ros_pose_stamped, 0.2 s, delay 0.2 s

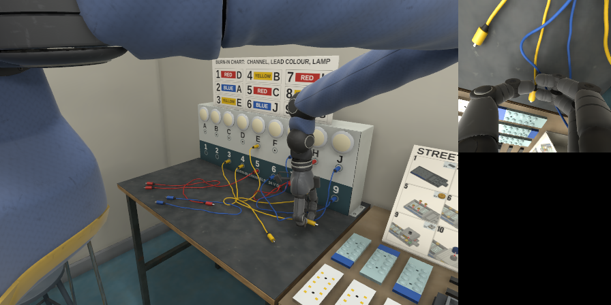R 606 -484 30, -3 -12 -99, 98 -19 0, 1, tips 0 -12 159, 15 11 157, -15 12 160. Base. Camera -148 -495 511, 89 31 -33, 32 -95 -1
pose: {position: {x: 0.6061, y: -0.4841, z: 0.0305}, orientation: {x: 0.770, y: 0.634, z: -0.050, w: 0.038}}
gripper: {position: 0.0006}
thumb: {thumb_x: 0.0000, thumb_y: -0.0116, thumb_z: 0.1588}
index: {index_x: 0.0152, index_y: 0.0107, index_z: 0.1570}
middle: {middle_x: -0.0152, middle_y: 0.0123, middle_z: 0.1601}
base: {forward: 0.0000, left: 0.0000, turn_left: 0.000}

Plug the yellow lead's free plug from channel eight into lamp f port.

pose: {position: {x: 0.5936, y: -0.4725, z: 0.0745}, orientation: {x: 0.770, y: 0.634, z: -0.050, w: 0.038}}
gripper: {position: 0.0000}
thumb: {thumb_x: 0.0000, thumb_y: -0.0012, thumb_z: 0.1518}
index: {index_x: 0.0152, index_y: 0.0081, index_z: 0.1558}
middle: {middle_x: -0.0152, middle_y: -0.0004, middle_z: 0.1547}
base: {forward: 0.0001, left: 0.0000, turn_left: 0.000}
